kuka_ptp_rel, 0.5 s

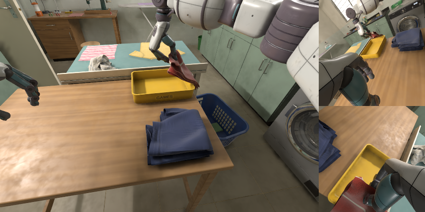R joints 134 24 -93 59 99 -92 -55, 905 -178 166, 0 -55 -84, 0 84 -55, 4, tips 28 35 154, 30 61 154, 4 57 153. L joints 99 82 -48 122 103 -63 -12, 618 321 197, 6 -7 -100, -64 77 -9, 49, tips 21 -23 153, 30 -93 155, 5 -93 154. Torso joints 288. Base. Head -10 42. Camera 258 -15 464, 73 -13 -67, -17 -99 0

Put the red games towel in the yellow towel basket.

R: PTP_REL {A1 -1.93, A2 -2.10, A3 -0.52, A4 0.27, A5 -2.16, A6 1.50, A7 2.20}
R: GRIP(0.0)
L: GRIP(49.4)
